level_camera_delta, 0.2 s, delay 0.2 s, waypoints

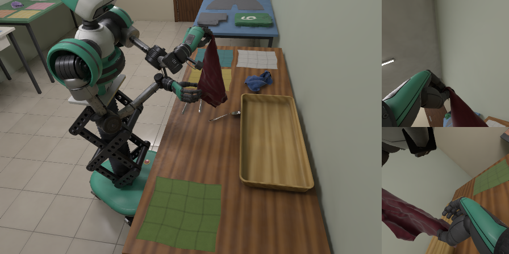R 16 667 1028, 100 0 -1, -1 0 -100, 37, tips 15 21 124, 21 72 125, 4 73 125, -13 74 122, -28 76 109. L 62 426 1036, 56 38 74, -23 93 -29, 0, tips 18 -51 120, 16 -61 126, 4 -48 123, -13 -49 122, -27 -51 110. Base. Camera 1680, -2 66 75, 100 3 0

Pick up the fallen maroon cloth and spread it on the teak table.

R503500499501499500499t500500500i500500500m500500499r500499500l500499500 L500500500500501500501t501481489i504522491m500503498r500500500l500500500 B500500500
